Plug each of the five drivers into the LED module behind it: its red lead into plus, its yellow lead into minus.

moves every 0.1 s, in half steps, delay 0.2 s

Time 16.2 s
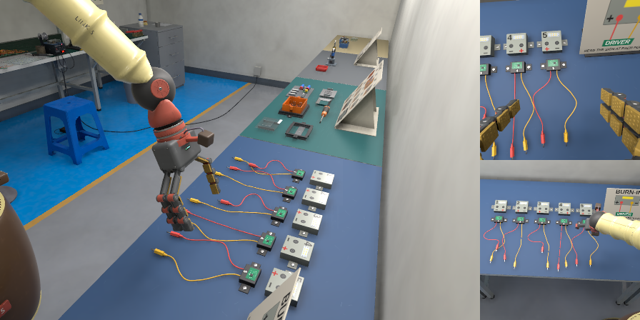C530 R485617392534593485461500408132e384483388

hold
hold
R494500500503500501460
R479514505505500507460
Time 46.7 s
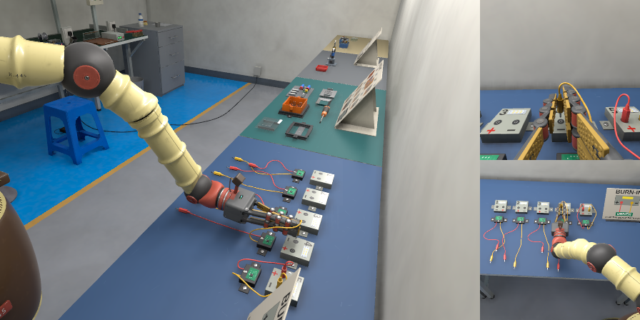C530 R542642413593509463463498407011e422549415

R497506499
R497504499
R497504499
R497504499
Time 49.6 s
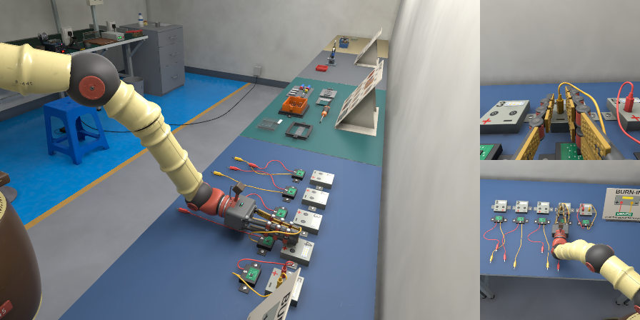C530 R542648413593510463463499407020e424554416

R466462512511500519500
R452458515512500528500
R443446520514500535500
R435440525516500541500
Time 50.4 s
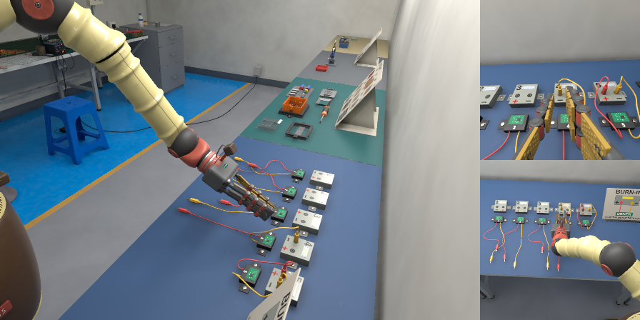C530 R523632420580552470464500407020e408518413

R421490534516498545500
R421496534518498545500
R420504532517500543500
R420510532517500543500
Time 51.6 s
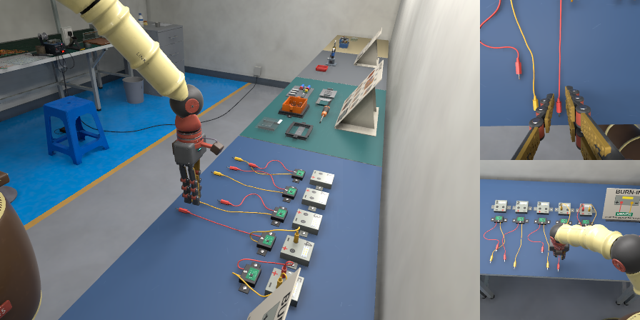C530 R473642439502600499466500406020e404497410

R484516503506500511500
hold
hold
R497512503500502500500
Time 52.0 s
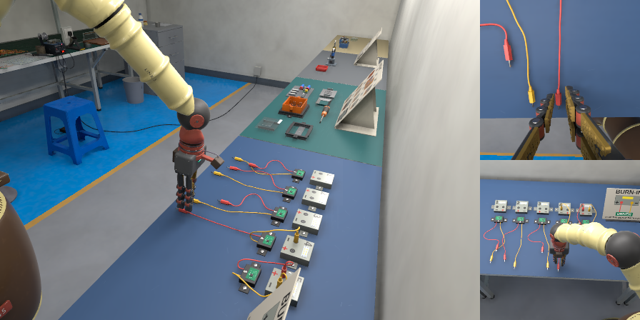C530 R469648441491599504466500406020e409503410

R494528506498504501500
R494532506
R497524503500502500500
R497514499
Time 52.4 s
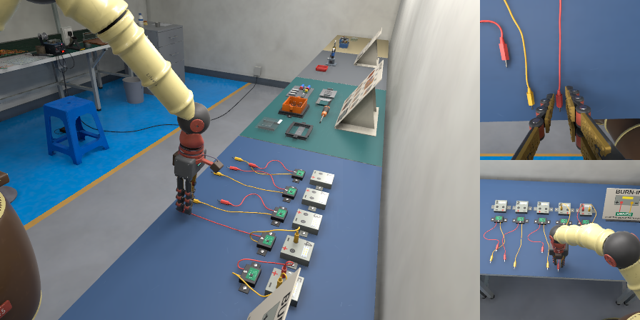C530 R469653442490599503465500406020e411505411

R497508497
hold
hold
hold
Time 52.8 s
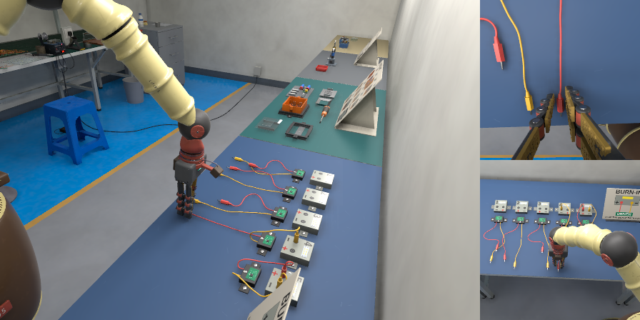C530 R469656442490599503464500407020e412507412

R497502499
R497502499500500500480
hold
hold
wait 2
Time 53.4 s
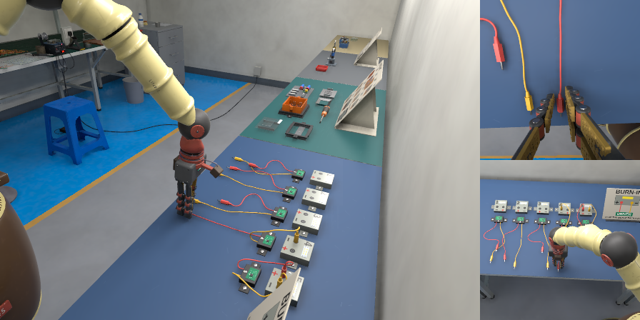C530 R469656442490599503464499407020e413507413

hold
hold
hold
hold
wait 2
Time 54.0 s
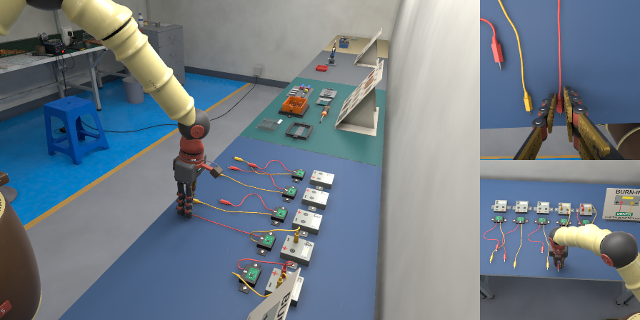C530 R469656442490599503464499407012e413508413

hold
R498498501
R502488499500500494500
R509472495497500486500
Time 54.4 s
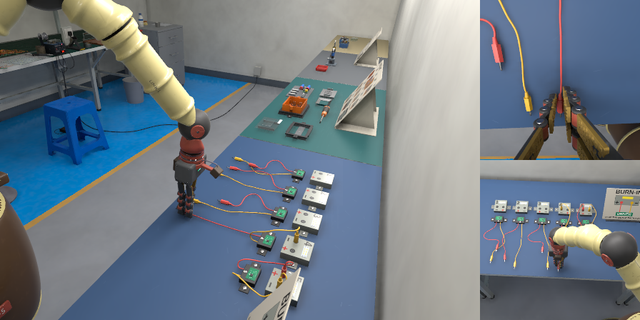C530 R469656442490599503464499407011e413508413

R519456489493500479500
R529446481489500474500
R542448475487500469500
R551452470486500465500
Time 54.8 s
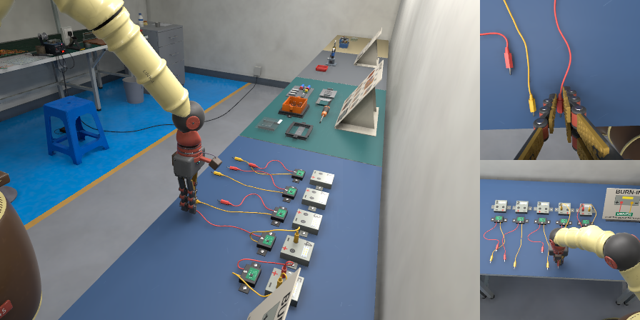C530 R472650441502600500464500407011e408503412

R556458468483500464500
R558464467483500464500
R558470467485500463500
R558472465485500463500
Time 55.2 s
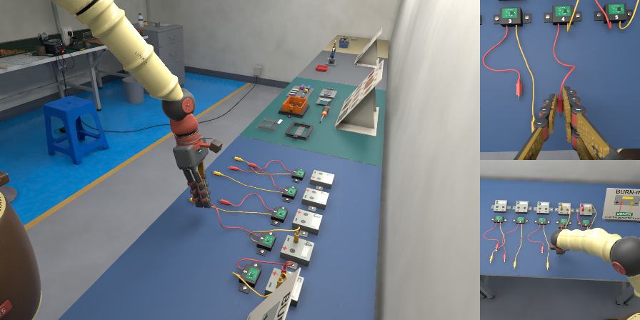C530 R484641434526596489464500407011e402497411

R557474463485500463500
R557476463484500461500
R557474463484500461500
R556474461484500461500
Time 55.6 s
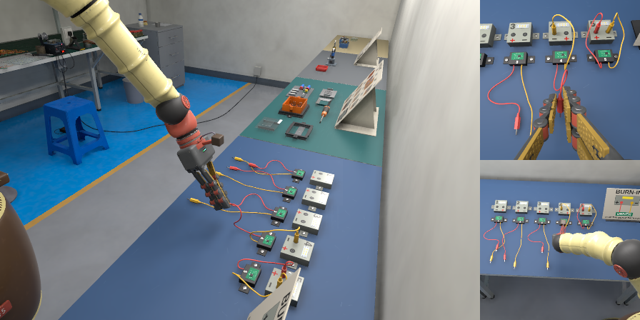C530 R495636428547586481464499407011e400498410

R556476461484500461500
R556478459484500461500
R556476459484500461500
R554476460484500461500
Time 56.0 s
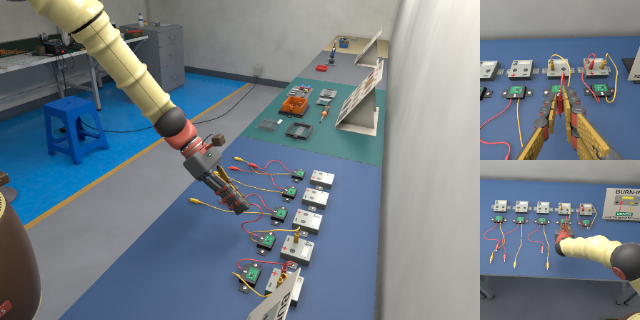C530 R510631419571565472464499407011e400504410

R554478460484500461500
R553482458484500461500
R556486459485500463500
R556494461485500463500
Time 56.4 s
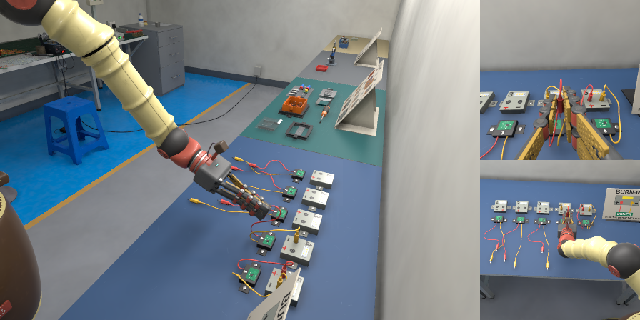C530 R521628412584543467464498407011e405514409

R559510462486500467500
R556530468488498472500
R545548478494498483500
R528560490497500492500
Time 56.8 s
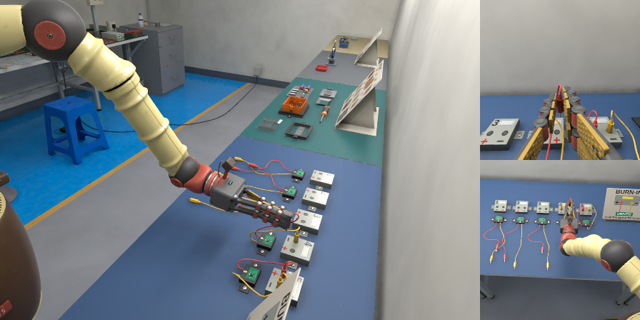C530 R535629403592515463463498407011e414529408

R511552496
R501540502
R491524510
R481510517
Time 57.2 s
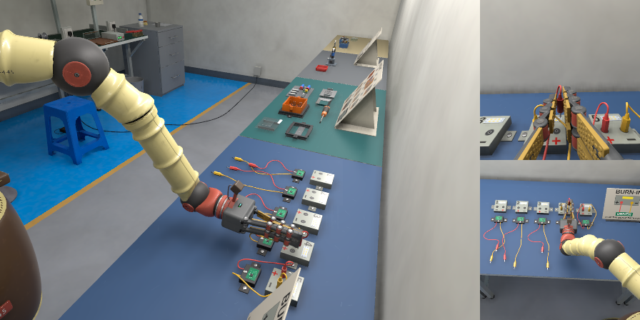C530 R541640401592509463463498407011e422545408

R474502522
R472498523
R476496517
R484496508
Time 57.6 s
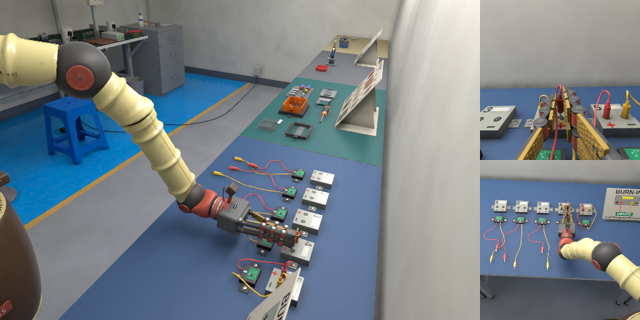C530 R537644405593509463463498407011e422548411

R499496496
R512496487
R518494485
R515492488
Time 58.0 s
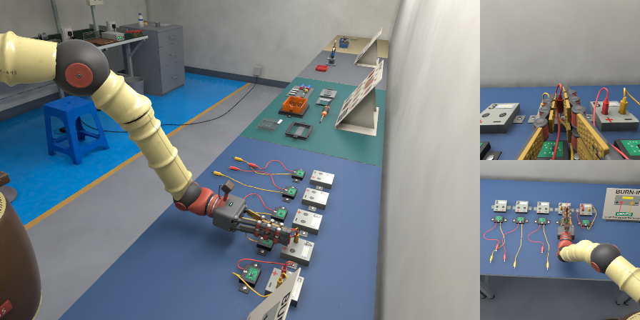C530 R536643406592509463463498407011e421547413

R506492494
hold
hold
hold
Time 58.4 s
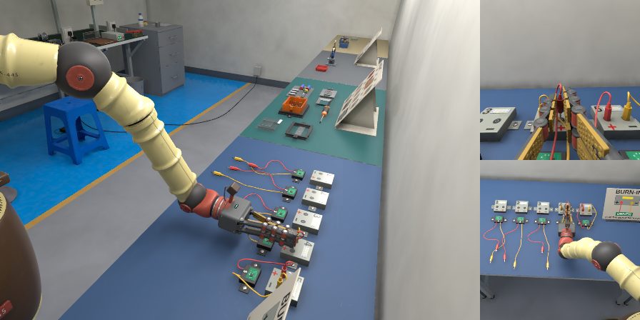C530 R539643405593509463463498407011e422548411

R497500497
R497502497
R497504497
R497502499
R497504499
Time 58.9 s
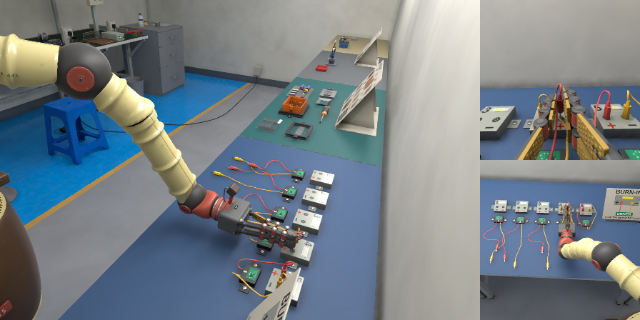C530 R539644404593509463463498407011e422548411

R496504499
hold
R497502499501500502500
hold
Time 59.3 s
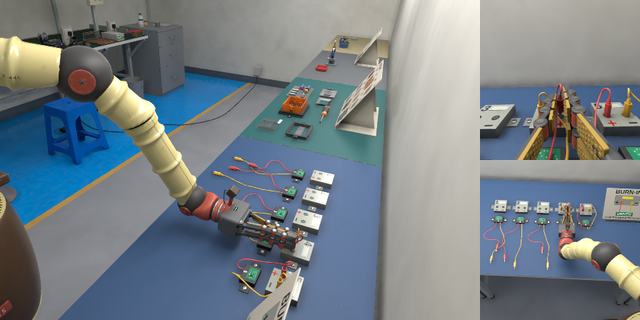C530 R539645404593509463463498407011e423550411

hold
R495502498
R495506498
R495510498501500504500
R495514498
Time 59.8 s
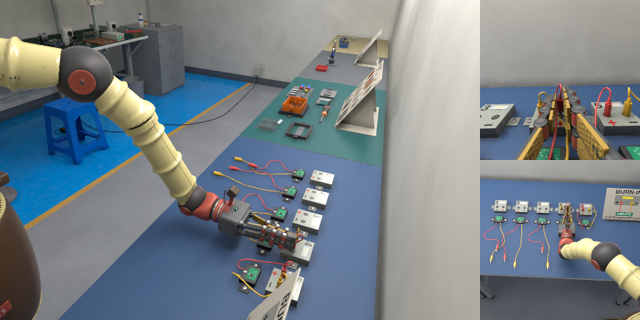C530 R539645404593509463463498407011e423550411

R493514498502500506500
R490518497
R490522497502500506500
R490524497
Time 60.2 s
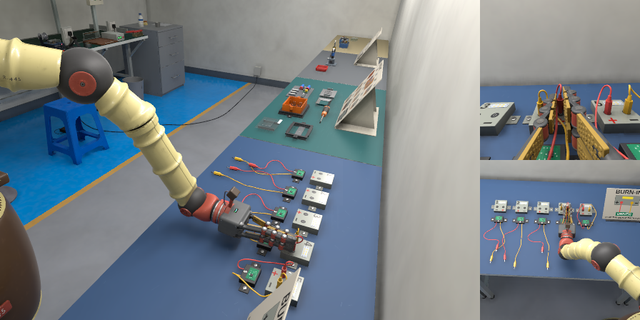C530 R539647404592510463463498407011e423551411

R490518497502500506500
hold
hold
R495506498499500504500
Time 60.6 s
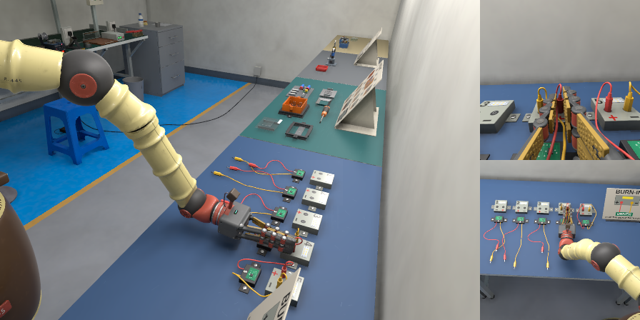C530 R539648404593510463463499407011e423552411

R497496499498498501510
R497494499500498500509
hold
hold
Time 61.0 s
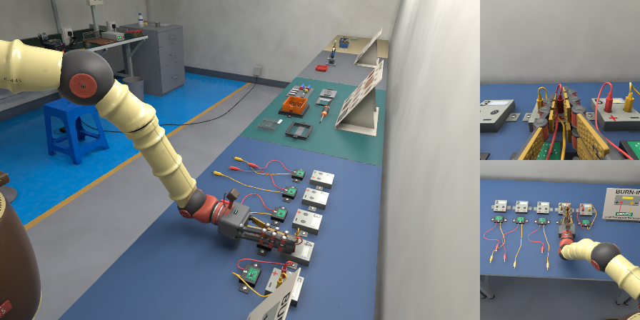C530 R539648404593510464464498407011e423552411

hold
hold
R496494499
R488488502504500505500
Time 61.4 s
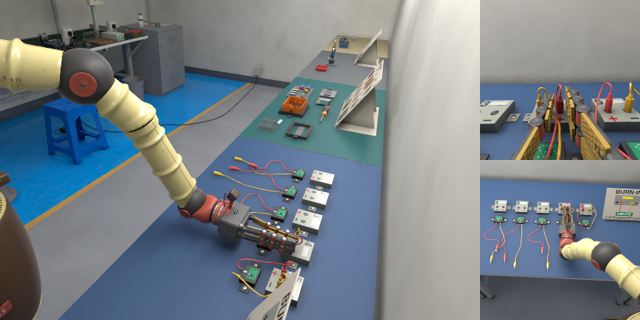C530 R539648404593510464464498407020e423551411

R477478506508500510500
R466466512510500518500
R457460515511500526500
R449452518512502530500
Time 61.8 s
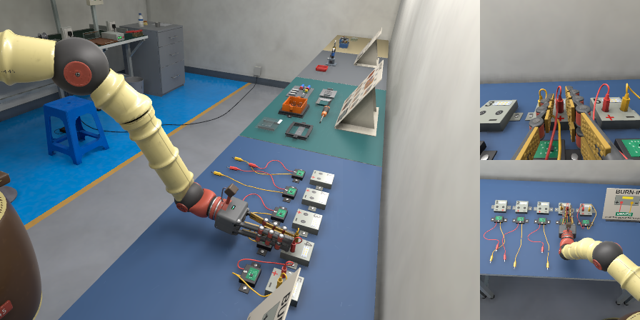C530 R537646405592515465464500407020e421546411

R445448519514502533500
R445448524513500536500
R445452525513500536500
R443462531514500535500
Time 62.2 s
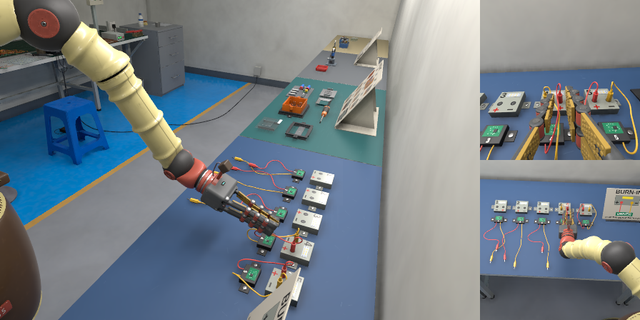C530 R525636410586540467464500407020e411525410

R444470539515500537500
R444480547513500538500
R448488552513500536500
R449496554514500535500
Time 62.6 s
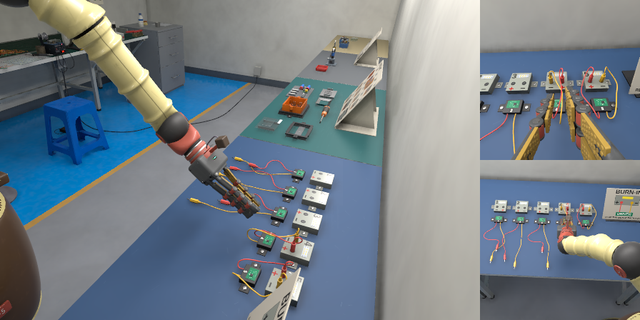C530 R513629417572564473465500406020e401506408

R450500556514500535500
R452504557514500535500
R452506557514500535500
R452510557515500537500
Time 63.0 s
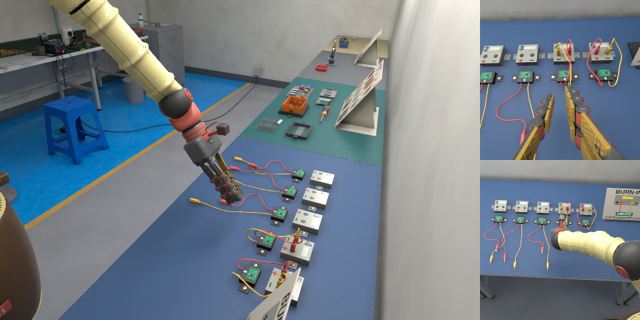C530 R503629427556580479465500406020e399497410

R450516558515498537500
R450522556514498535500
R449526554514500535500
R448532550515500537500
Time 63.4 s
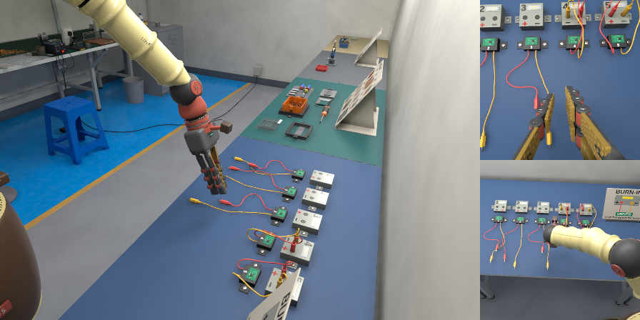C530 R491632441530595489465500406020e400496412

R449538548515498537500
R454542537514498533500
R461542528512500528500
R470536517509500520500
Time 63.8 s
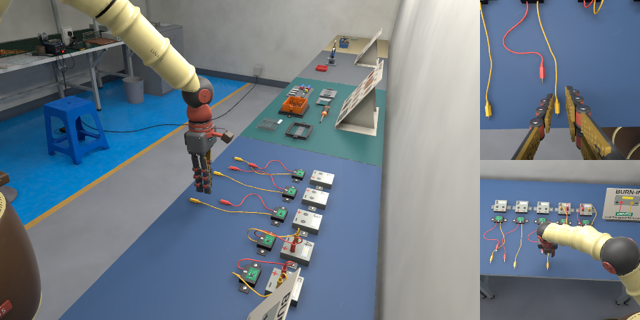C530 R481640451505600498466499406020e406501416

R479526507507500514500
R489512504505500509500
hold
hold
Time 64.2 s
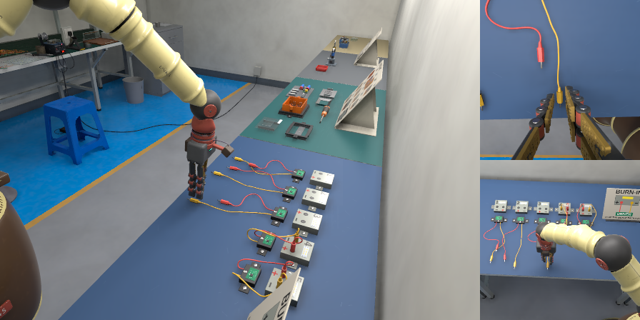C530 R476648455491600503465500406020e411508417

hold
R499512498
R499528498
R499532498
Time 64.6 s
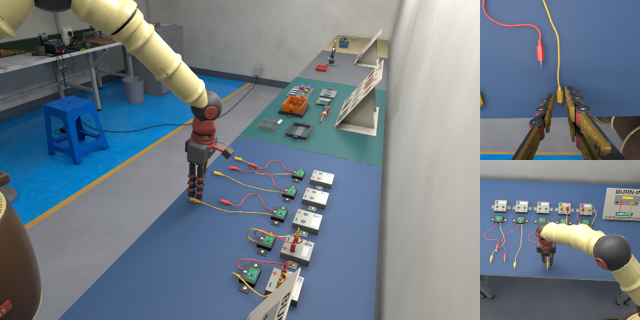C530 R475648455490599504466500406020e412509417

R499524498
R497514499
R496508499
hold
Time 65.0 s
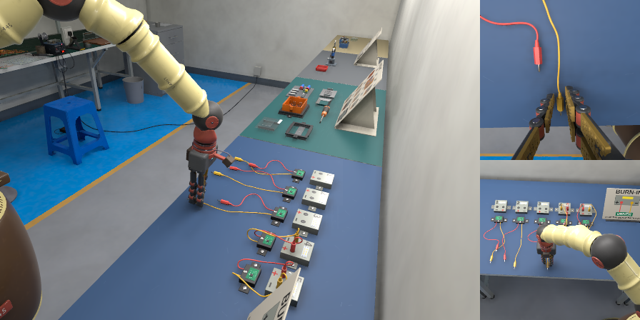C530 R476654455490599504466500406020e415512418

hold
hold
R497502499
R497502499500500500480
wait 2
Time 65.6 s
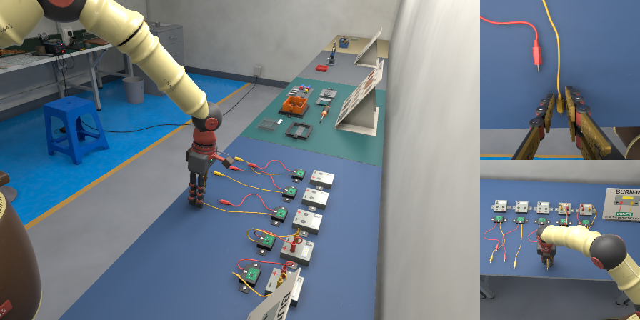C530 R476656455490599504466500406020e415513419

hold
hold
hold
R498502501502500499500
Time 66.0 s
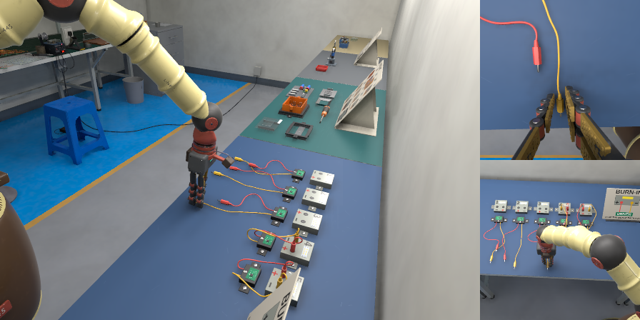C530 R476656455490599503465499406018e415513419

hold
hold
hold
R498498501
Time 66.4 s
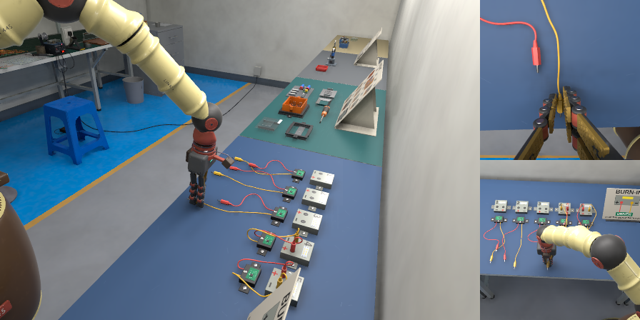C530 R476656455490599503465500406012e415513419

R504486499497500492500
R512470498495500485500
R525452498492500477500
R540442501489500470500
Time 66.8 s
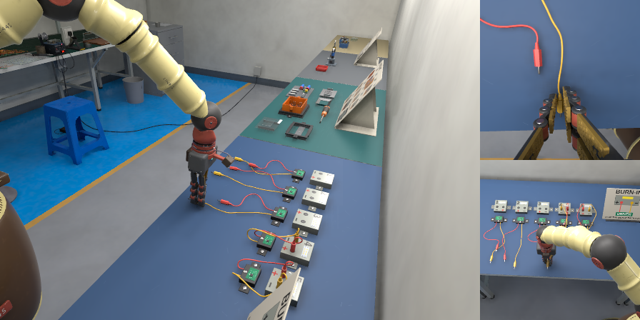C530 R477655455492600503465500406011e414513419

R561444504485500463500
R577448509483500457500
R586456515482500453500
R587462514481500452500
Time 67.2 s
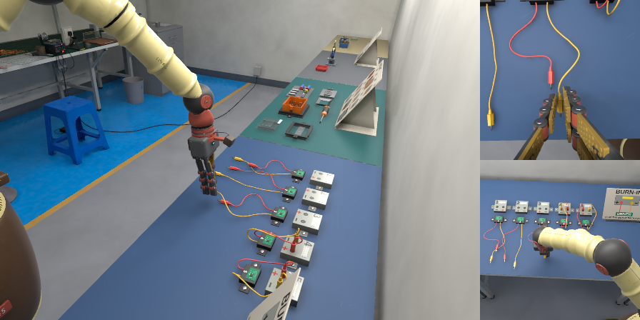C530 R488644455517598494465500406011e408506420

R589470513480500450500
R590472509481500452500
R589476499481500452500
R588478491480500450500
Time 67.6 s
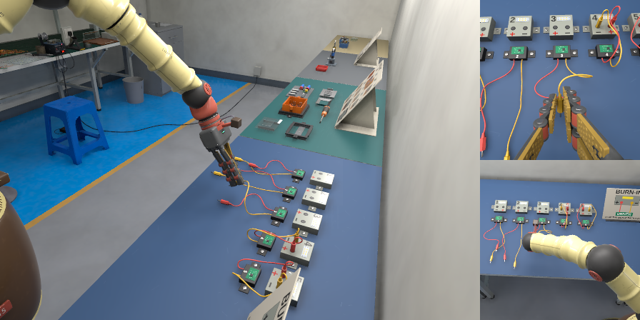C530 R507637458549585481465499406011e406509426

R584484479480500450500
R582488469480500450500
R578494458481500452500
R576500450480500450500
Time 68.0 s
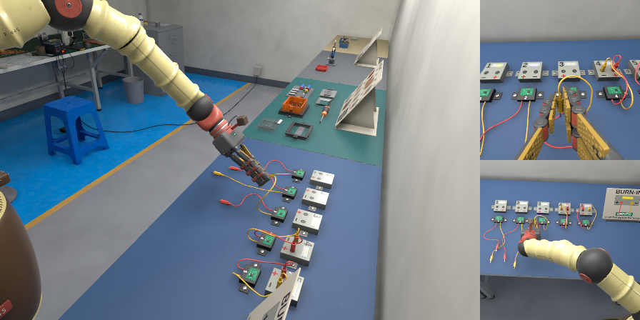C530 R527633456574561471464498407011e410519431

R569508442480500450500
R561516438481498452500e554612496
R547522439486498460500e550602491
R531524445490500472500
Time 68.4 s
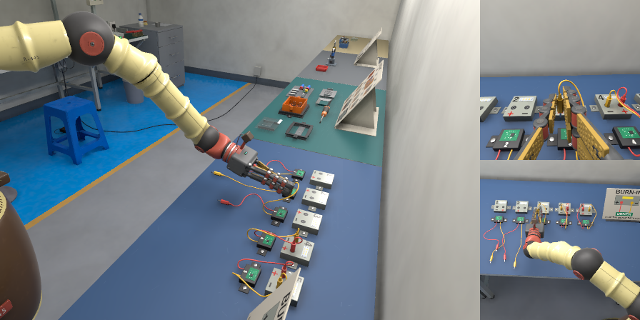C530 R541634447588532464463498407011e418537432

R518522455494500483500
R510516467
R502506482
hold
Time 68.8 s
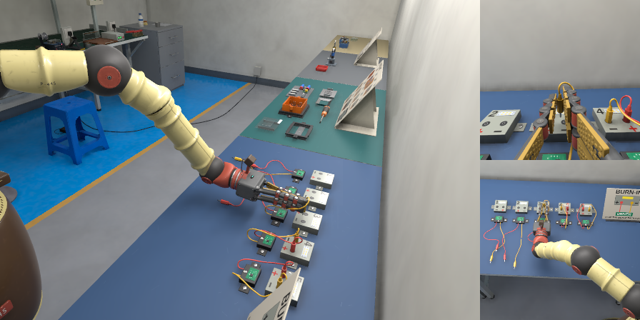C530 R550641435593509463463499407011e426552429

R497496497
hold
hold
hold
R497500499498500501500
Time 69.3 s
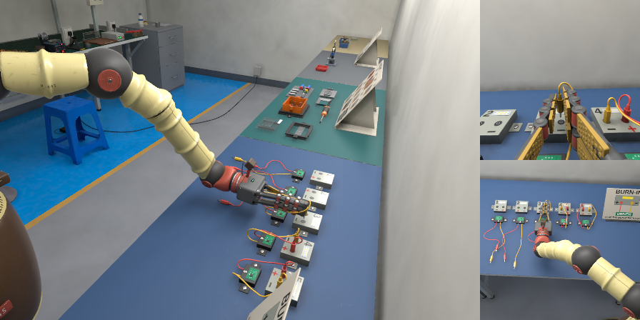C530 R550642434593509463463499407011e427554428

R497504497
R497506497
R497506499
R497504499
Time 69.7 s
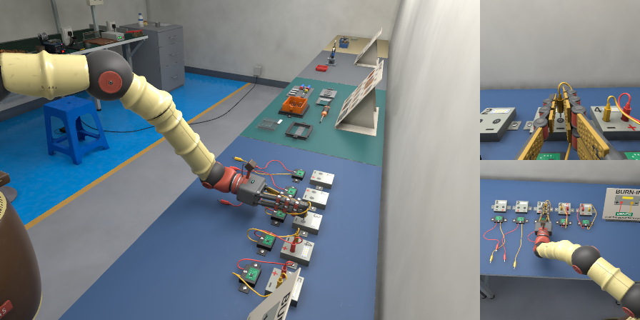C530 R550643433593509463463498407011e427555428

R497502499
R497504499
R496504499
R496504499
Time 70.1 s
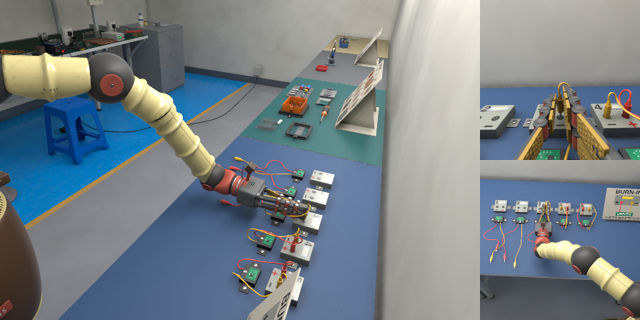C530 R550645433593509463463498407011e427556428

R497502497501500502500
hold
hold
R497504497
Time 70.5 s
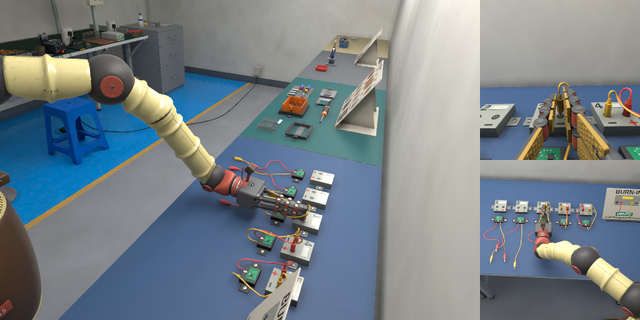C530 R550645433593509463463498407011e428557428

R497506497
R495512498501500502500
R495512498501500504500
R493514498502500506500
